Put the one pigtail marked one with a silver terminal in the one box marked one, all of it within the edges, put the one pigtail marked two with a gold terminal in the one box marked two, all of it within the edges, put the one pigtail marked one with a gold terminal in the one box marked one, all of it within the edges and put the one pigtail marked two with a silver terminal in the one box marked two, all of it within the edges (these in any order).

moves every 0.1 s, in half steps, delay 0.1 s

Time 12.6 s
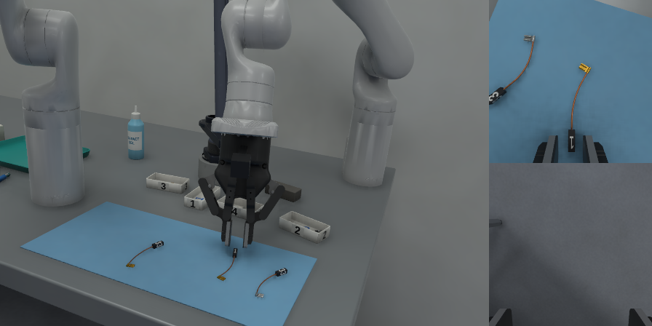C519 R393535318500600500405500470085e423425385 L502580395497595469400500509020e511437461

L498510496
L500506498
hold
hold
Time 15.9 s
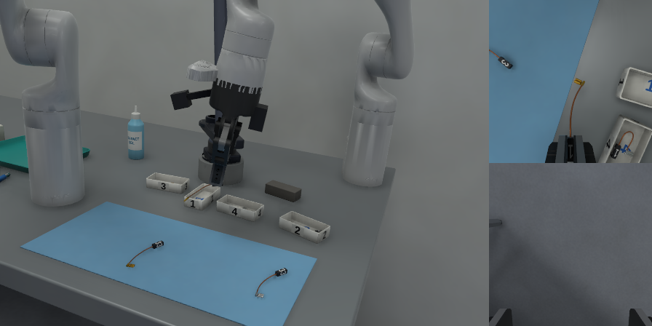C519 R393535318500600500405500470085e423425385 L493564416485599501510500600005e544424447

L489500528498558494500
L491500528498558494500
L489500528498560494500
L489500526496558494500
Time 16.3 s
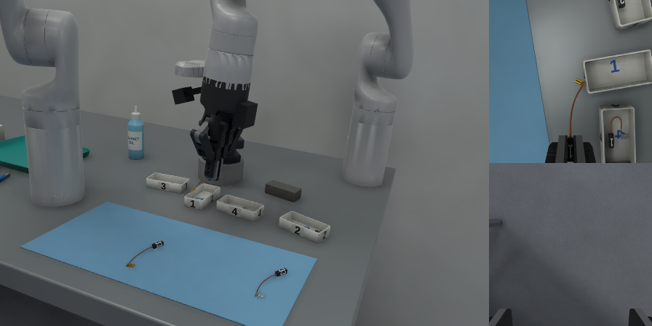C519 R393535318500600500405500470085e423425385 L491564423492600505558500582005e543425444

L489502528496558496500
L489502526496558496500e486502504
L489500526496558496500
L489498526494558498500
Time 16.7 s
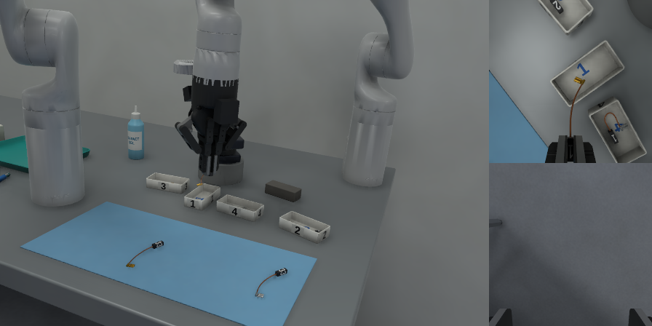C519 R393535318500600500405500470085e423425385 L488564429498600505588500547005e541426444

L489500526494556498500
L491500522494548498500
L494500514496532498500
L498500510498518500500
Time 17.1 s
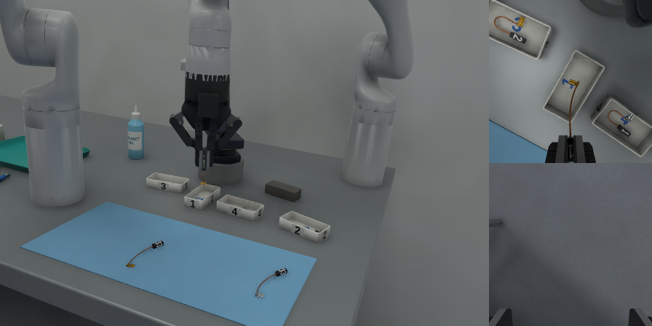C519 R393535318500600500405500470085e423425385 L486564434500600501599500513005e539427445

hold
hold
hold
hold
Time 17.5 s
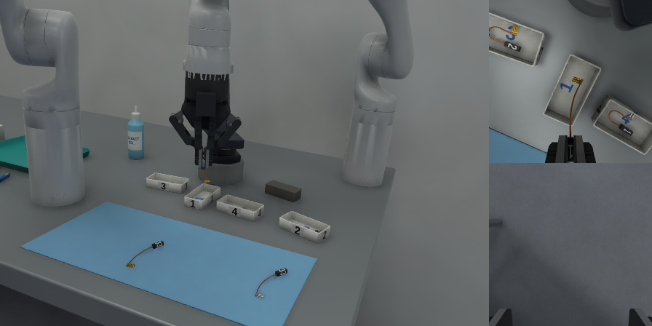C519 R393535318500600500405500470085e423425385 L486564435500600500600500505005e539426445

hold
hold
L502514498500492500500
L504528498500482500500
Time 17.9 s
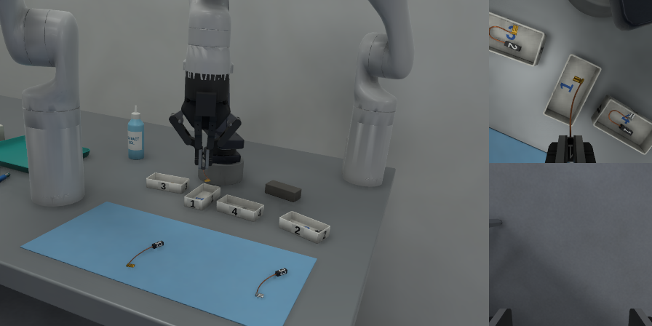C519 R393535318500600500405500470085e423425385 L486564435500600500600500506005e539426445

L504534500500470500500
L502530500500460500500
L502526502500452500500
L500520504500448500500
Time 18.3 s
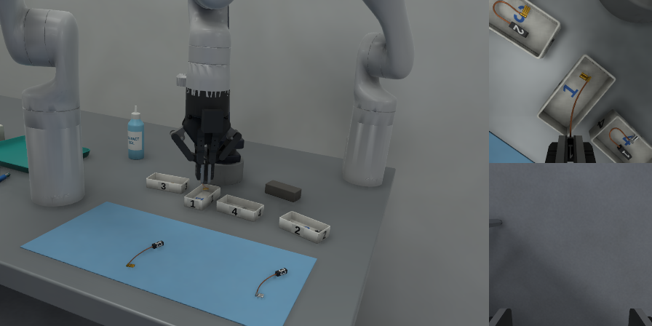C519 R393535318500600500405500470085e423425385 L486570435500600500596500527005e534429445

L498518504500448500500
L496516504500448500500e473502525
L496512508500446500500e475502527
L494510508498446500500
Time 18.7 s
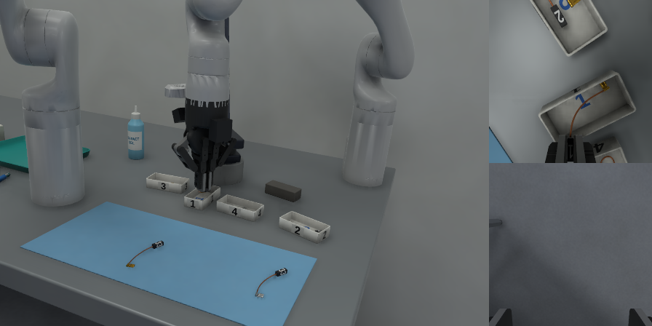C519 R393535318500600500405500470085e423425385 L486575436500600501578499563005e529430449

L494512508498450500500
L494512508500454500500
L496512508500462500500
L498512506500472500500
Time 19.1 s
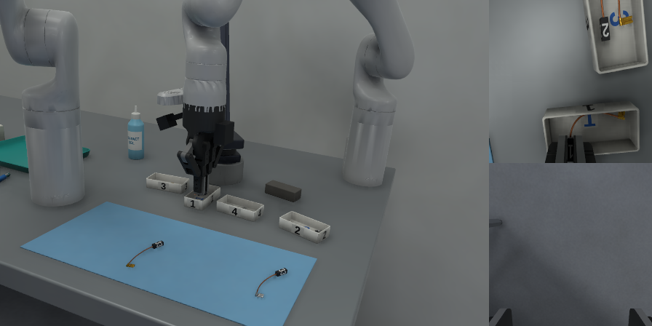C519 R393535318500600500405500470085e423425385 L485578438500600500544500590005e524431453

L500514504500482500500
L500512502
L500510502500498500500
L500506500500498500510
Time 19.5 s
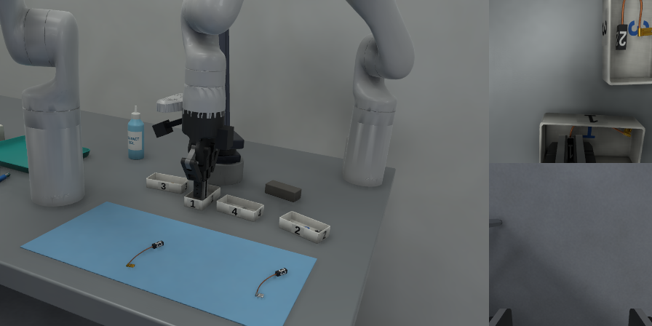C519 R393535318500600500405500470085e423425385 L485580439500600500533500594005e521432454

L500504500500500500504
hold
L500500500
hold
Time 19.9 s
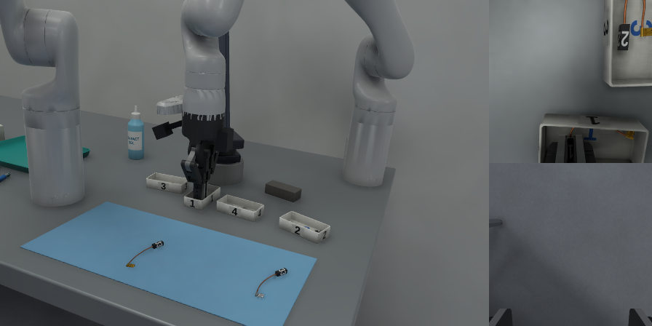C519 R393535318500600500405500470085e423425385 L485581439500600500533500594005e520433454

hold
hold
hold
hold
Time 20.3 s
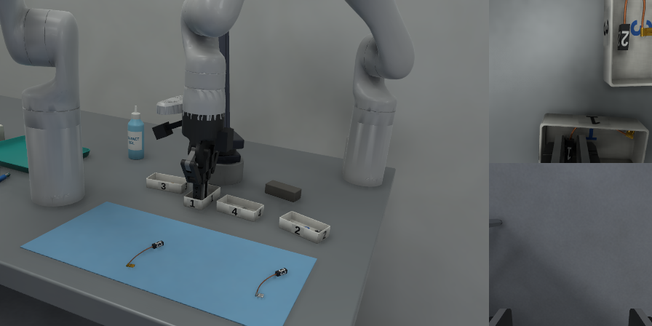C519 R393535318500600500405500470085e423425385 L485581439500600500533500594010e520433454

hold
L500488500
L500474500
L498460500500498500500
L498456502500494500516
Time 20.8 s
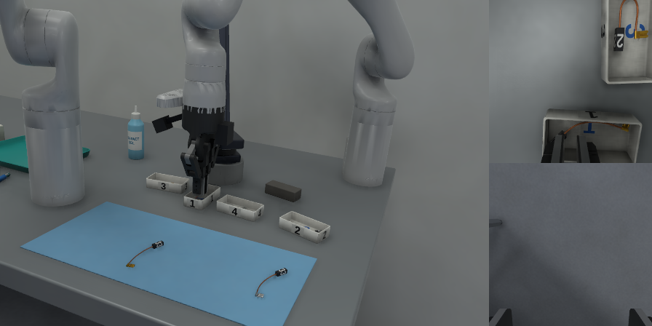C519 R393535318500600500405500470085e423425385 L485577439500600500533500594010e522431455

L492458508502480500500
L488470514504466498500
L482486516504454498500
L481496521504446500500
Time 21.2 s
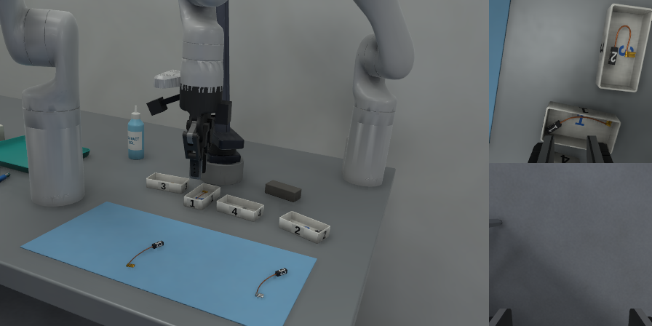C519 R393535318500600500405500470085e423425385 L483569441500600502514498599026e526427459

L479500523504442500500
L479500521504442500500e481504531
L481502521504444500500
L481502523504444502500
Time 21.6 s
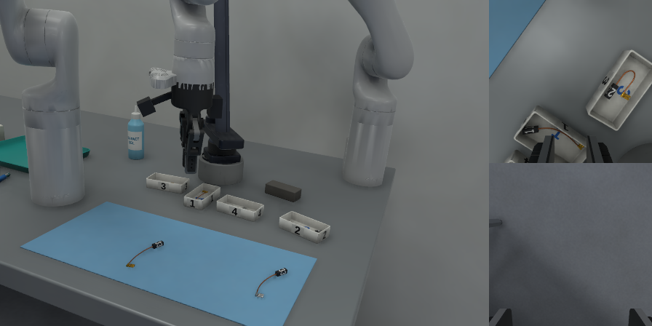C519 R393535318500600500405500470085e423425385 L478569446499600505469495595026e523428465

L479502523504442502500
L479504521502442502500
L479506521502444502500
L481508523502444504500
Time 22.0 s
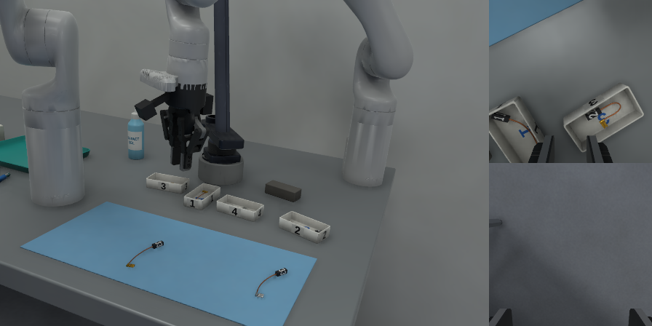C519 R393535318500600500405500470085e423425385 L473570451495600506431492572026e520428470

L481510521502444504500
L480510519502450504500
L486506512502462502500
L492504508500476502500
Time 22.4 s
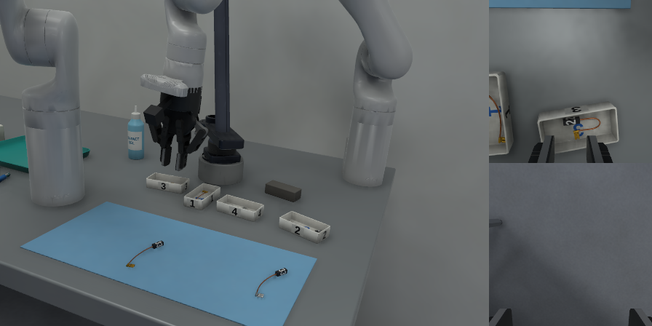C519 R393535318500600500405500470085e423425385 L469572455490599504408489539026e517429476

L496502504500490502500
L500500502500498500500
L500500500
hold
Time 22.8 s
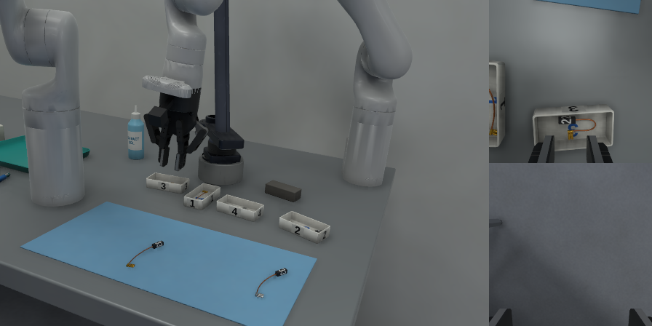C519 R393535318500600500405500470085e423425385 L469572456489599504406489531026e516430478

L500504500
L500520502
L502536504
L504536504
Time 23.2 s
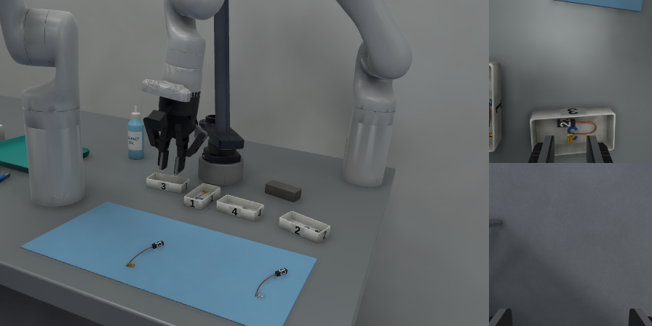C519 R393535318500600500405500470085e423425385 L468575456490599504406489532026e515430478

L500524500
L500518500
L500516500
L500512500
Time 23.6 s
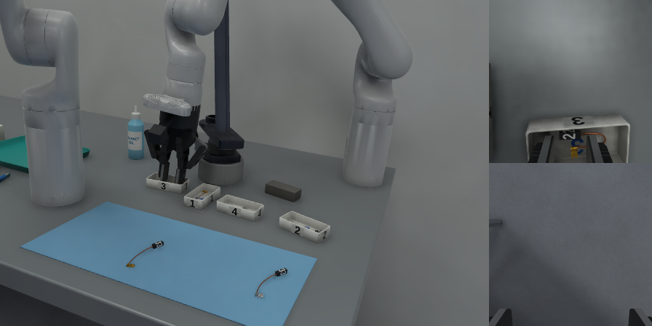C519 R393535318500600500405500470085e423425385 L469580456489599504406489532026e511434476

L500508500
hold
hold
L500500500500500500489
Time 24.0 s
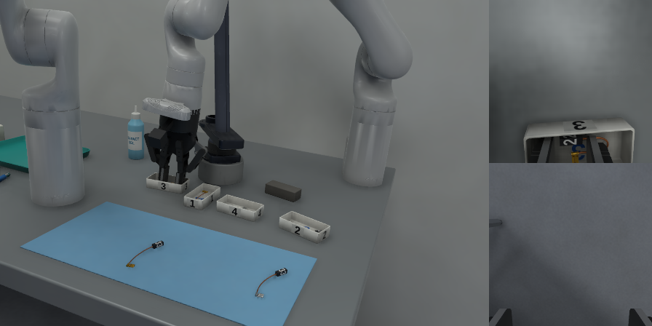C519 R393535318500600500405500470085e423425385 L469582456489599504406489532026e510435475

hold
hold
hold
hold
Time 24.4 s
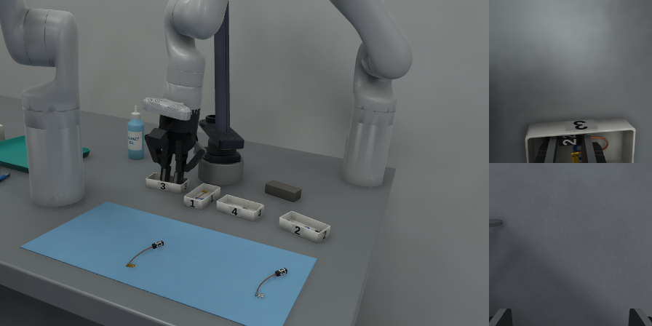C519 R393535318500600500405500470085e423425385 L469582456489599504406489532017e510435475

L502502500500500500496
hold
hold
L500488500
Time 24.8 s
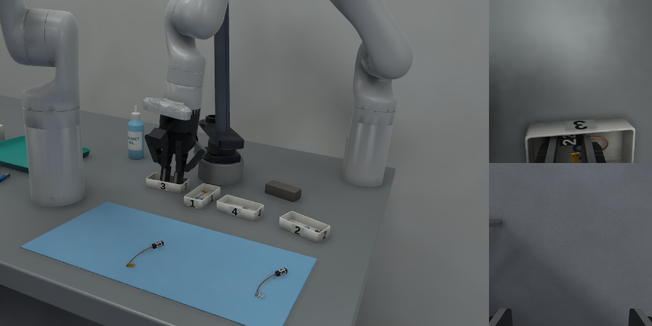C519 R393535318500600500405500470085e423425385 L469582456489599504406489532017e510435475

L500474500500500500505
L500456498e527478521
L510452494500502498500e531474519
L529456479500506498500e538472501
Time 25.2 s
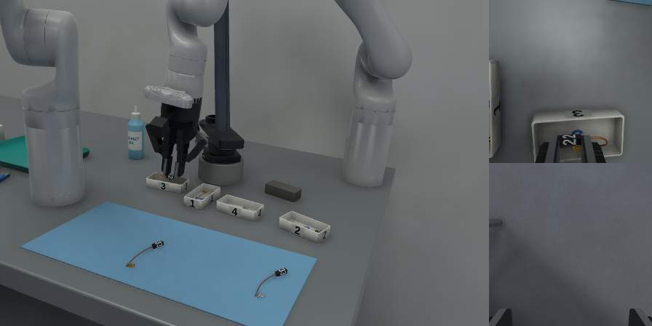C519 R393535318500600500405500470085e423425385 L469577456489599504406489532017e514432477

L555470465500510496500
L575484452500512496500
L587494446498514496500
L594500441498516496500
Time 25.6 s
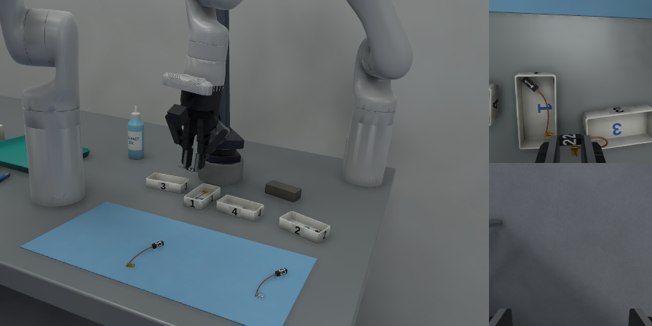C519 R393535318500600500405500470085e423425385 L483569447492600504409491540017e523426474

L592500440498516496500
L592502442498516494500
L593502444498516494500
L592504442496516494500
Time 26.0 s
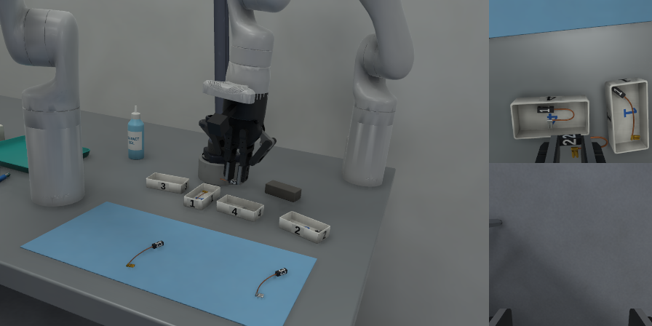C519 R393535318500600500405500470085e423425385 L501570435495600503414494550017e532423464

L592504440496514496500
L590504442498514496500e531498467
L583502448498514496500
L561504462498510496500
